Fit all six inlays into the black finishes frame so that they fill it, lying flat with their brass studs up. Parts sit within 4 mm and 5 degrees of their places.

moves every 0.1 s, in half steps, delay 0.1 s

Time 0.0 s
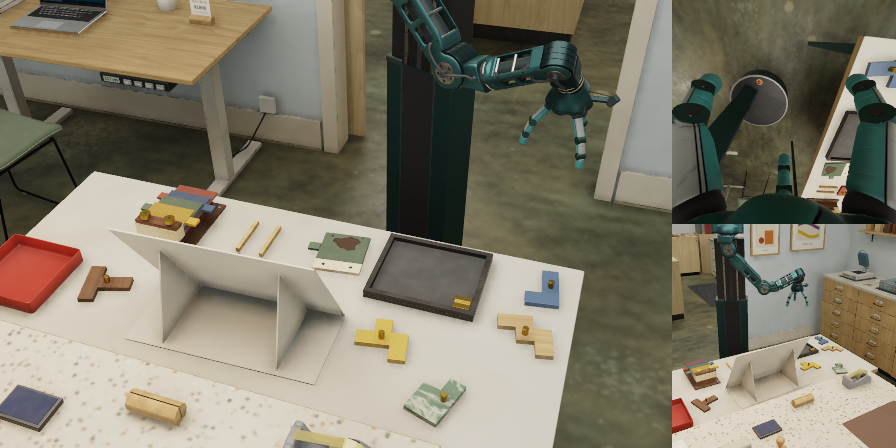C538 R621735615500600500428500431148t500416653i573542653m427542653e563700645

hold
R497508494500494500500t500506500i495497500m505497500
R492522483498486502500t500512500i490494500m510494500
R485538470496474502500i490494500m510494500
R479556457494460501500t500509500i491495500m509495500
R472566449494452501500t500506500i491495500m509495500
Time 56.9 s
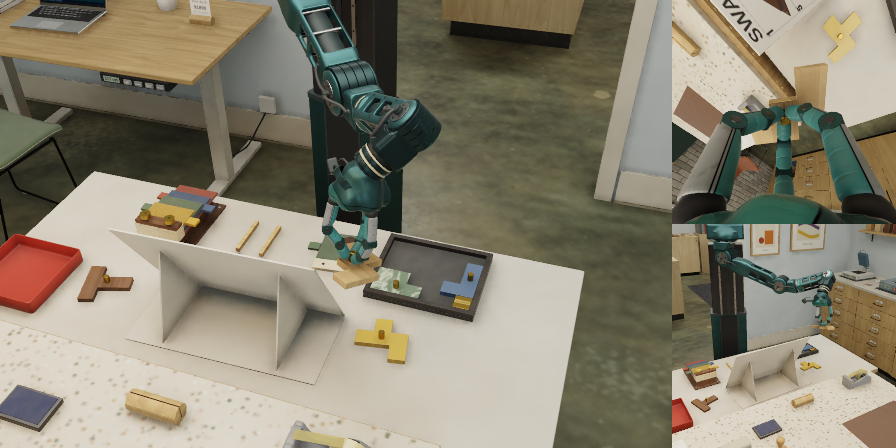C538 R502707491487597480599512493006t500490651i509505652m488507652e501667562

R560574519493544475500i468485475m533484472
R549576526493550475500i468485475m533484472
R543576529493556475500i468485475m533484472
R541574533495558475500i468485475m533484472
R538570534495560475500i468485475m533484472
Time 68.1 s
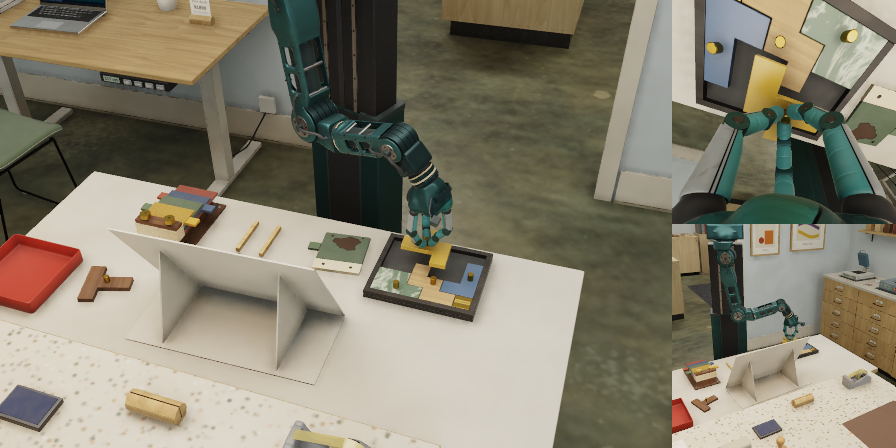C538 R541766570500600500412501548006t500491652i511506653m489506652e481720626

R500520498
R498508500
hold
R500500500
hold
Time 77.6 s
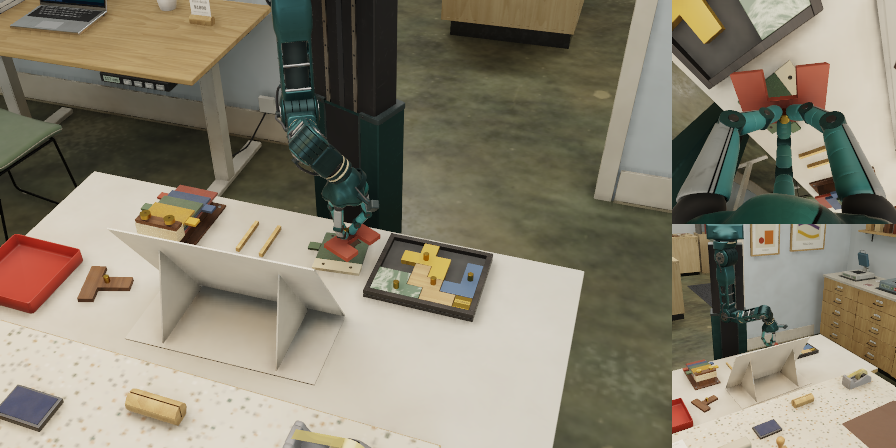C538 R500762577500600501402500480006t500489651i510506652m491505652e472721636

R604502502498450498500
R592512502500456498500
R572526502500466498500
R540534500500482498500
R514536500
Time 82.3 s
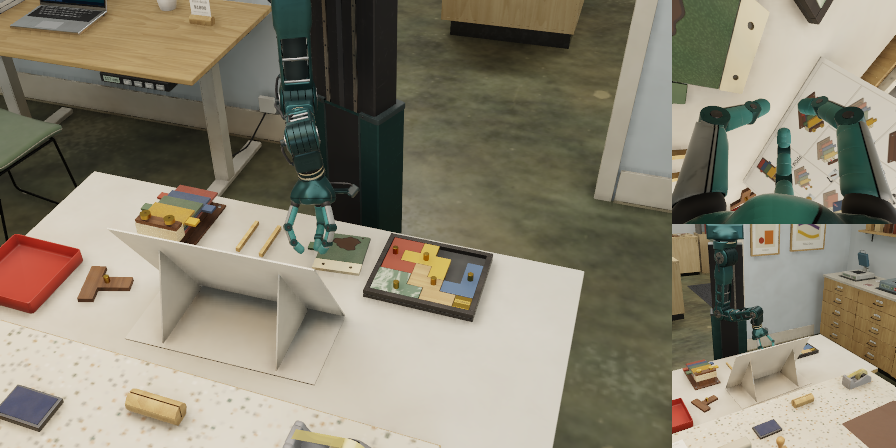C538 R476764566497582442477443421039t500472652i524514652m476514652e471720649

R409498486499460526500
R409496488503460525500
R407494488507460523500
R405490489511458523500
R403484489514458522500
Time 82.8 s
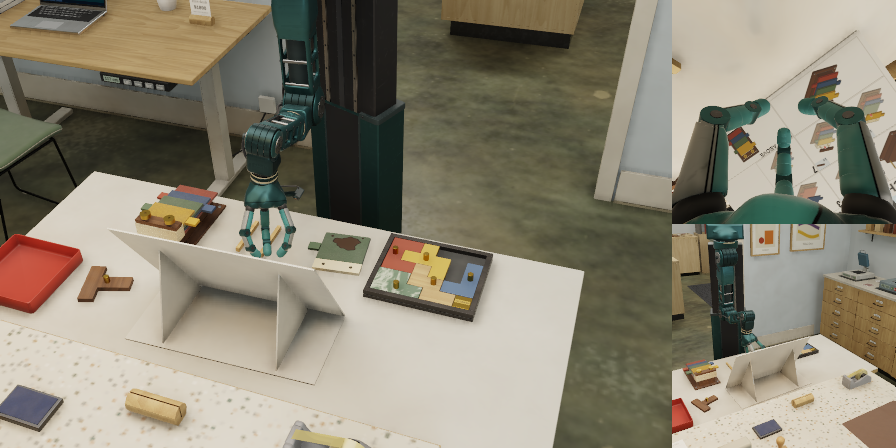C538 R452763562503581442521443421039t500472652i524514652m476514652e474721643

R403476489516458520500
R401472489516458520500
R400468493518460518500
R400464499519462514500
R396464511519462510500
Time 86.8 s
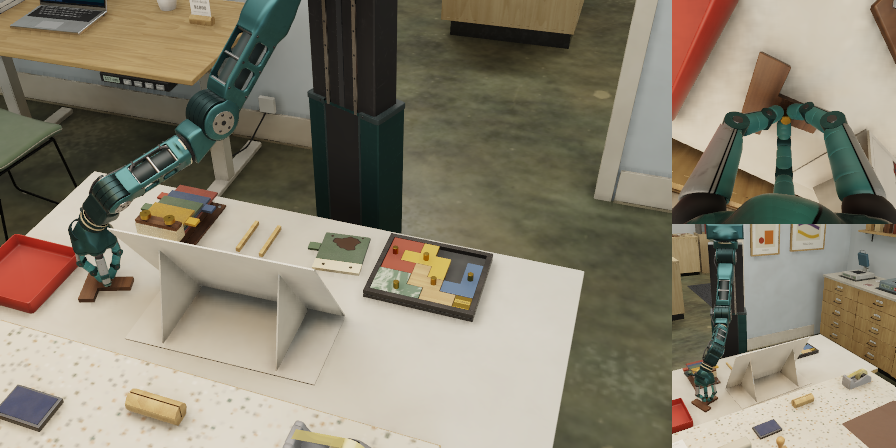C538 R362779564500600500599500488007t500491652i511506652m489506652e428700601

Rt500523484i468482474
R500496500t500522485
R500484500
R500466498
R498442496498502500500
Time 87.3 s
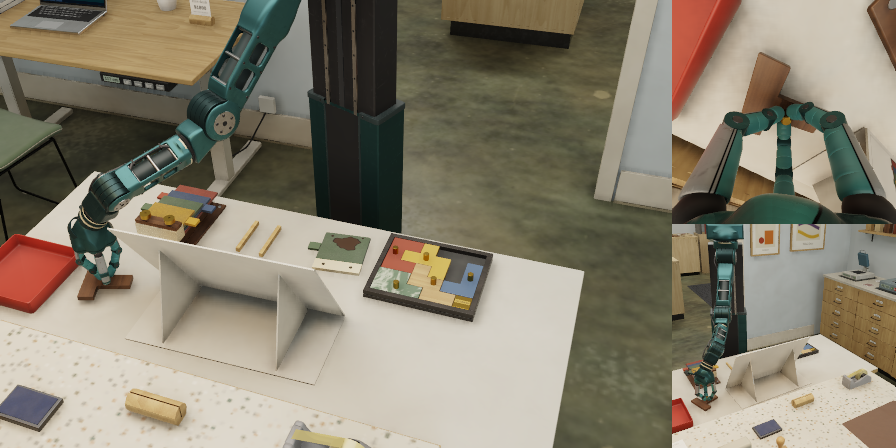C538 R362777564500600500599500488006t500491651i511506652m489506652e429701601

R497420494496504500500
R493406477488514503500
R491398459477524506500
R491396451471528507500
R494398449469530507500i468483474m532483474
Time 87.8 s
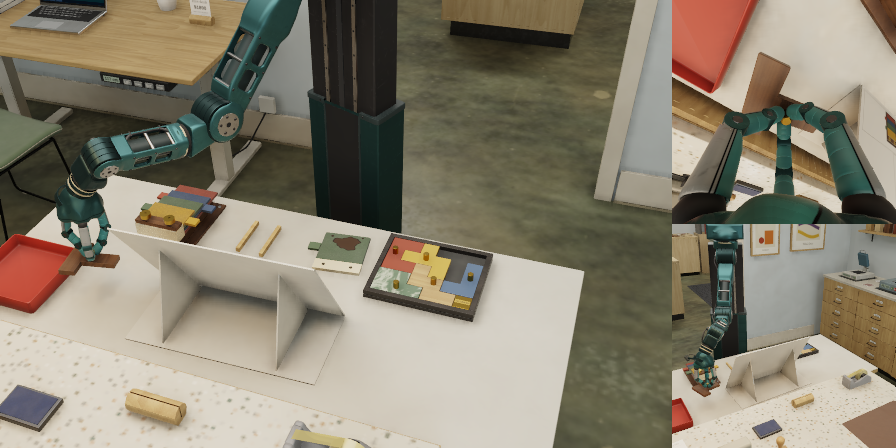C538 R360753557495599487597501475006t500492651i511506652m489506652e430702602

R500398450467530506500i468483474m532483474
R505396452465530506500i468483474m532483474
R515398459463528506500i468483474m532483474
R524398462463528506500i468483474m532483474
R538402468463528506500i467483474m532483474
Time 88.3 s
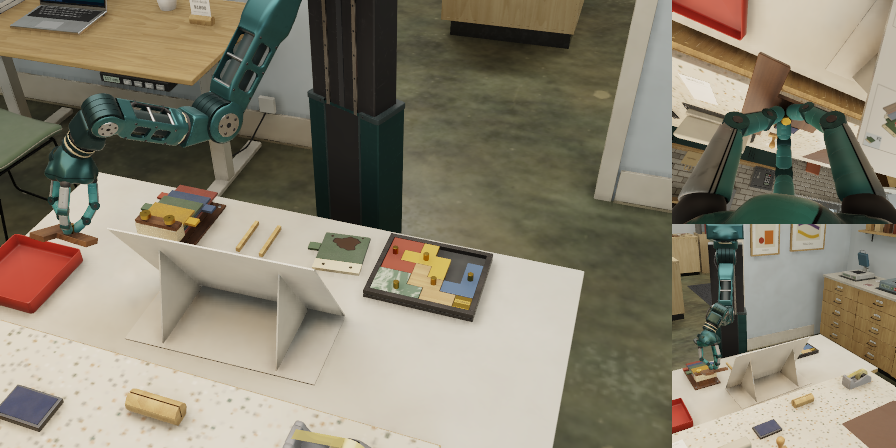C538 R361724544481589458586494449006t500492651i511506652m489506652e431701599

R551406476461526506500i467483474m532484474
R572420486461522504500i467483474m533484474
R589438496466518502500i467484474m533484473
R602464505470514501500i467484474m533484473
R613486513474510499500i467484474m533484473
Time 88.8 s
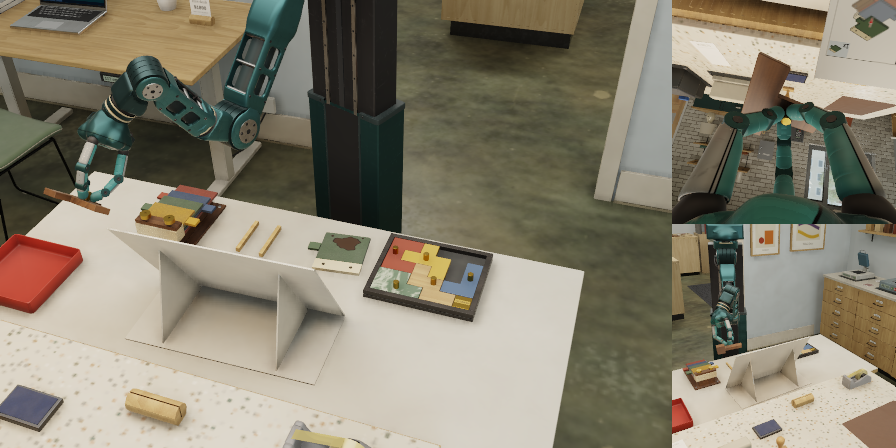C538 R379702539466569436574477436006t500491651i511506652m489506652e439705598

R615510517478504496500i467484474m533484474
R613528517481502490500i467484474m533484474
R609542512486500484500i467484474m533484474
R606552510488500481500i467484474m533484473
R602560505489500477500i467484474m533484473
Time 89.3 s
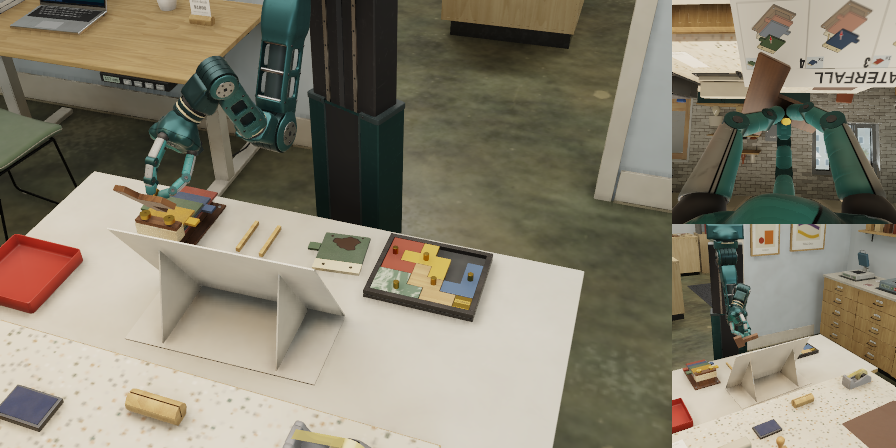C538 R410707542468559426568460439006t500491651i511506652m489506652e458716610

R600566501491500475500i467484474m533485473
R597568501493502473500i467484474m533485474
R595568500493504471500i467484474m533485474
R594568502495506469500i467484474m533485474
R594566502498508468500i467485474m533485474
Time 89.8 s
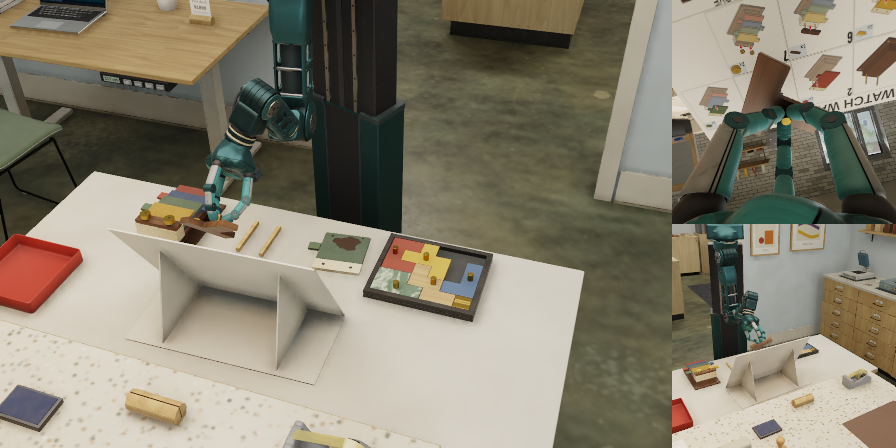C538 R438725542479558421553439441006t500491651i511506652m489506652e470721627

R595562500498508468500i467485474m533485474
R597560501500510468500i467485474m533485474
R600554501500512468500i467485474m533485474
R603548499501512470500t500521486i466485474m533485474
R607544500503514470500i466485474m534485474
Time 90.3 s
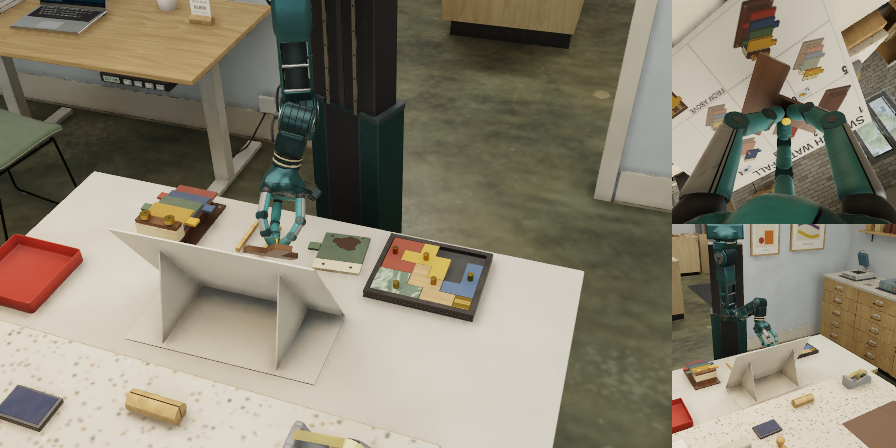C538 R465741543489562422527426438006t500491651i511506652m489506652e472721636

R609538500505514470500i466485474m534485474
R608532502507516471500i466485474m534485474
R610528502509516473500i466485474m534485473
R612526504511518473500i466485474m534485473
R612522506515518474500i466485474m534485473
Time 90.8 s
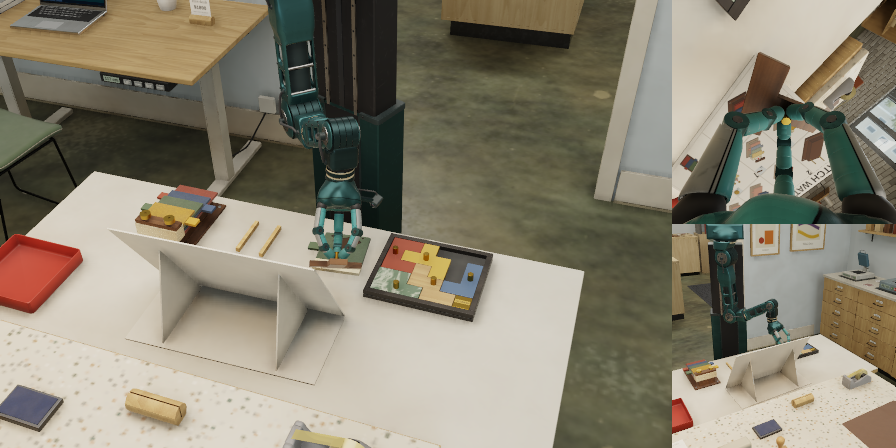C538 R495751544493569428497427431006t500491651i511506652m489506652e474721632

R614520509519520474500i466485473m534485473
R614516511523520476500i466485473m534485473
R613514515529518479500i466485473m534485473
R613514519534518482500i466485473m534485473
R610514524538516486500i466485473m534485473
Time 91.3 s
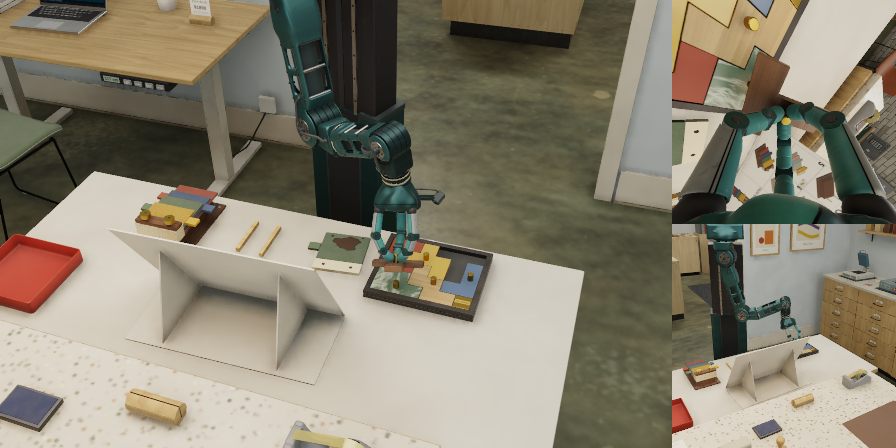C538 R526757548496584445469447421006t500491651i511506652m489506652e484718619

R607514530544512489500i466485473m534485473
R600516537549508491500i466485473m534486473
R592516544551506492500i466485474m534486473
R574520544547504493500i466485474m534486473
R556524538541502496500i466485474m534486473
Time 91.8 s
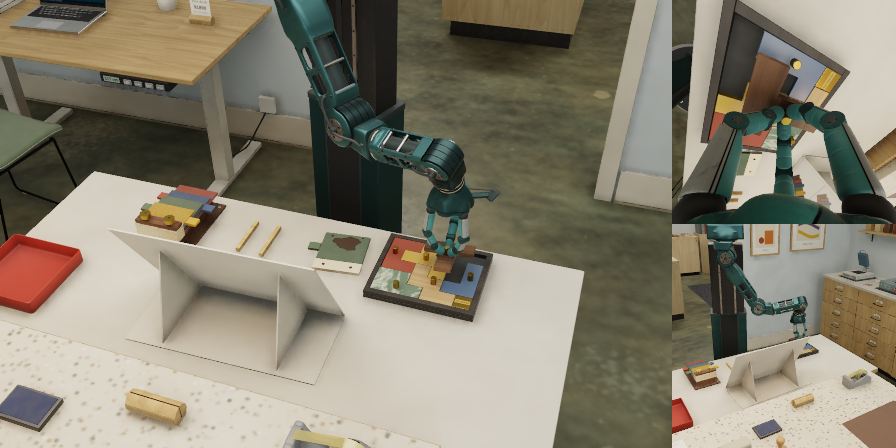C538 R553762560498599485458486410006t500491651i511506652m489506652e501709603

R532532522525500497500i466485473m534486472
R511534507508500497500i466485473m534486472
R500528502t500520487i466485474m534486473
R498518500i466486474m534486474
Ri466485474m534486474
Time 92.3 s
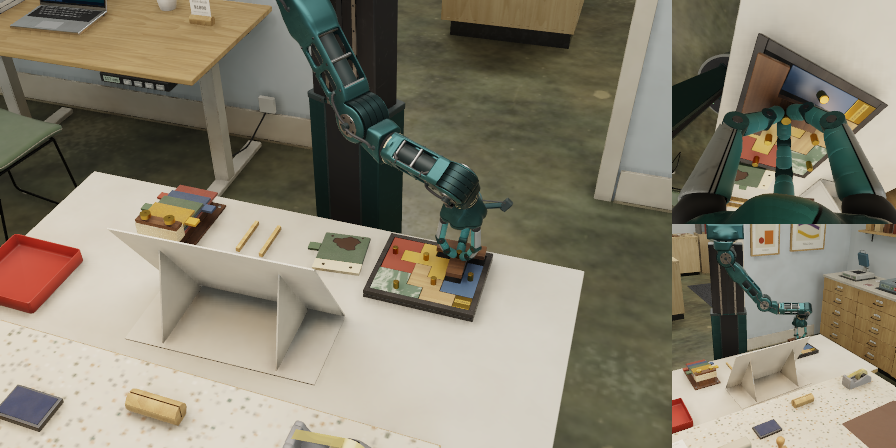C538 R558771565499600501457500410006t500491651i511506652m489506652e507703597

R500502498i466485473m534486473
Ri466485473m534486473
Ri466485474m534486474
Ri466486474m534486474
Ri466485473m534486473
Ri466485473m534486473
Ri466485473m534486473
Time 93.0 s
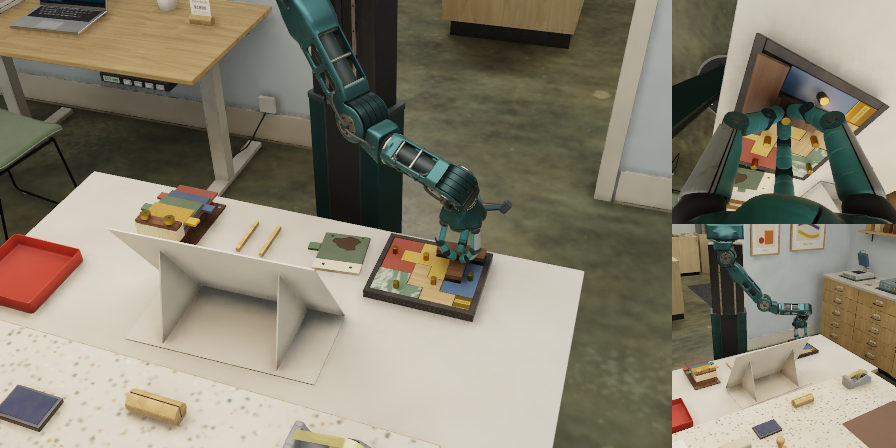C538 R558771565500600501457500410006t500491651i511506652m489506652e507703597

Ri466486473m534486473
R500502500502504502500i466486473m534486473
R500506500504508502500i466486474m534487474
R500506500502506502500i466486474m534487473
R500504500i466486474m534487473
R500506500i466486474m534487473
R500506500i466486474m534487473
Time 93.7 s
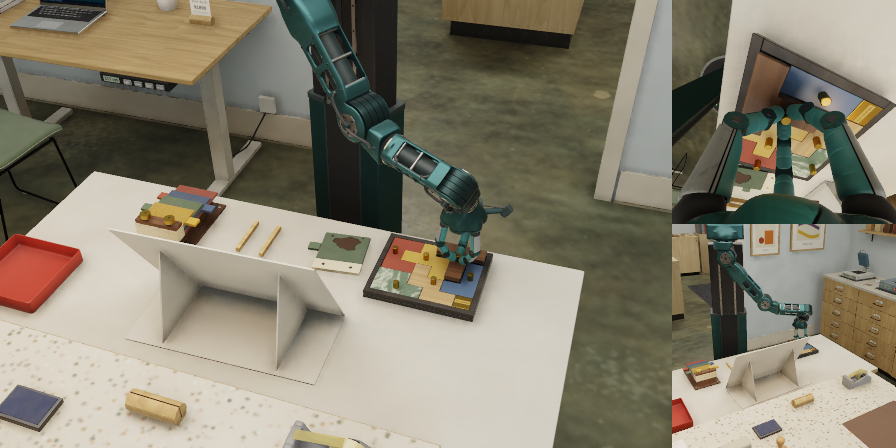C538 R558773565498600502454501411006t500491651i511506652m489506652e508702596

R500506500i466486474m534487473
R500508500i466486474m534487473
R500510500i466486474m534487473
R500508500i466486474m534487473
R500506500i466486474m534487473
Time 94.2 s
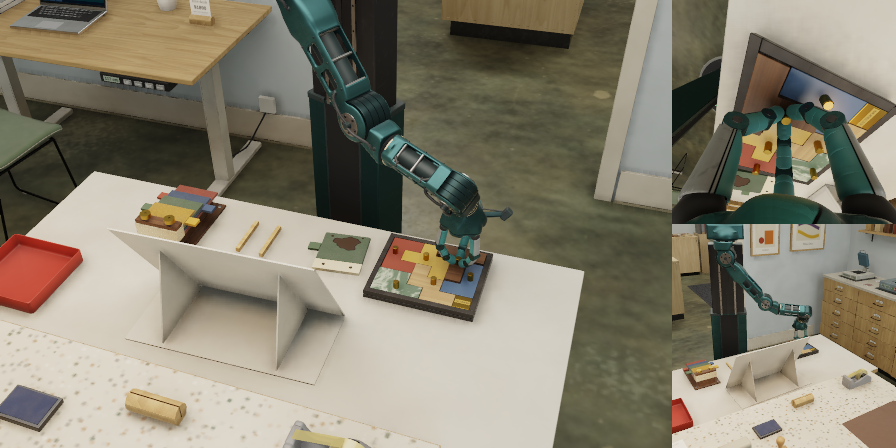C538 R558775565498600502454501411006t500491651i511506652m489506652e509701596

R500504500i466486474m534487473
Ri466486474m534487474
Rt500520488i466486474m534487474
Ri466486474m534487474
Ri466486474m535487473
Rt500515491i474488482m526488481
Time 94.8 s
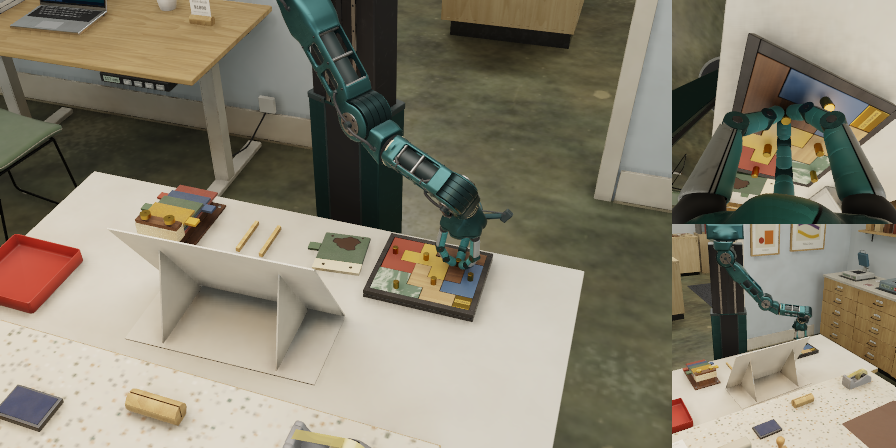C538 R558776565498600502454501411006t500491652i511506652m489506652e509701595

R500502500t500505497i490496495m510496495
Rt500499500i501500500m499500500
R500502500t500499500
Rt500499500i501501500m499501500
R500500500t500498500i501501500m499501500
R500496500t500493500i505503500m496503500
R498484500t500486500i511506500m490506500
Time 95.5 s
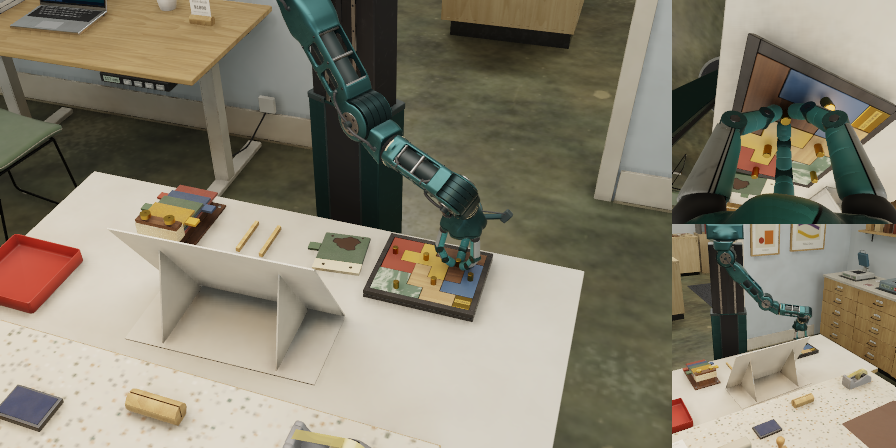C538 R558776565498600502454501411012t500488652i513508652m487508653e509701595

R500468500t500486500i511506500m489507500
R506446497t500490500m492505500
R513430489
R520428482
R524436481
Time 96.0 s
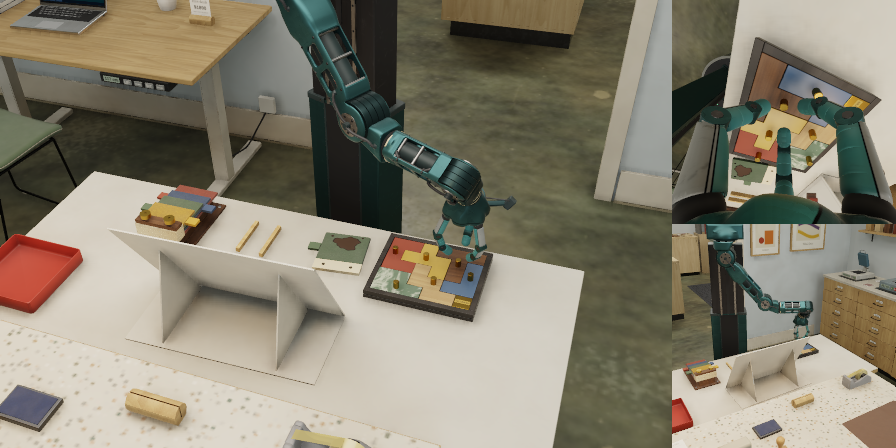C538 R560765564498600502454501411039t500473652i524514652m476514652e509702596

R520454484
R513470489
R507484495
hold
hold
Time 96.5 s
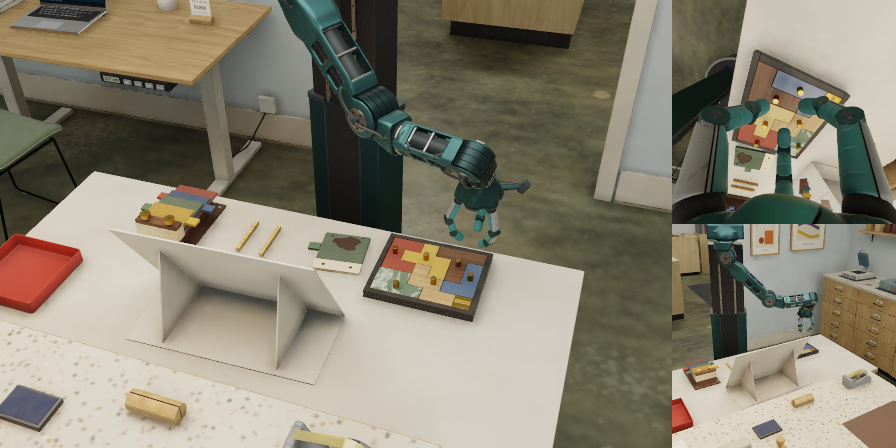C538 R564754560498600502454501411040t500472652i525514652m476514652e513697592

hold
hold
hold
hold
hold
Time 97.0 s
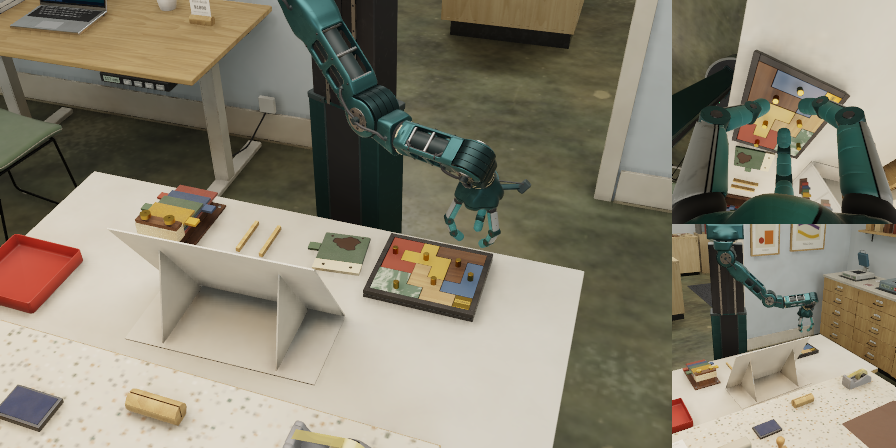C538 R564754560498600502454501411040t500472652i525514652m476514652e513696592

hold
hold
hold
hold
hold
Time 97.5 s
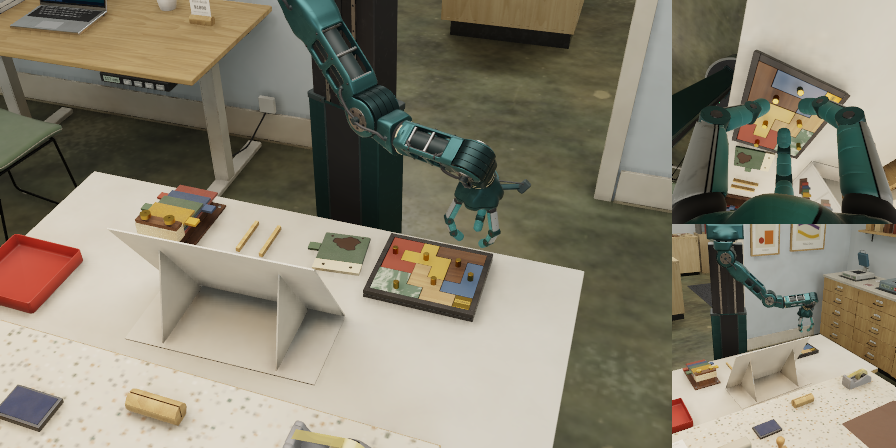C538 R564754560498600502454501411040t500472652i525514652m476514652e513696592

done
